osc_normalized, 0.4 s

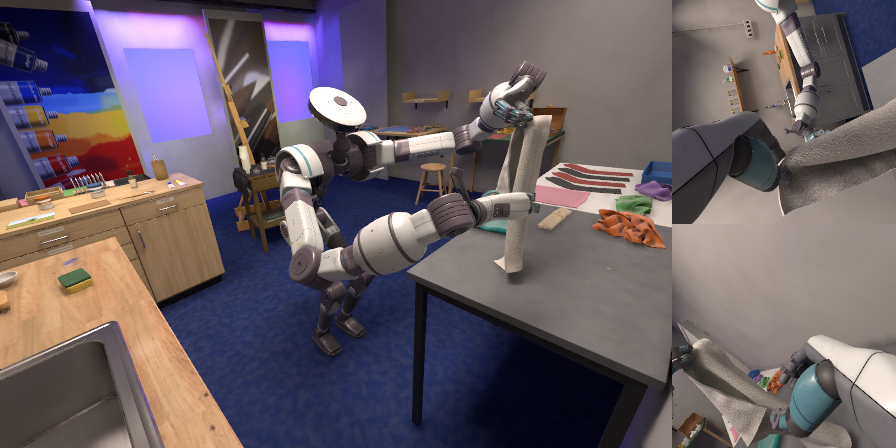R 862 -12 1091, -36 91 -20, 93 37 1, 42, tips 21 27 153, 29 89 154, 6 89 154. L 825 134 1271, 75 -53 -40, 58 82 0, 0, tips 22 -52 154, 26 -69 155, 5 -61 155. Base. Camera 1176 -866 1407, -72 57 -41, 65 76 -8

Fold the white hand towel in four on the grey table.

[-0.023, 0.180, 0.011, 0.000, 0.000, 0.101, 0.42, 0.000, 0.037, -0.003, 0.000, -0.021, -0.001, 0.000, -0.013, 0.003, 0.000, 0.000, 0.000, 0.000, 0.000, 0.000, 1.00, 0.000, 0.000, 0.000, 0.000, 0.000, 0.000, 0.000, 0.000, 0.000, 0.000, 0.000, 0.000]
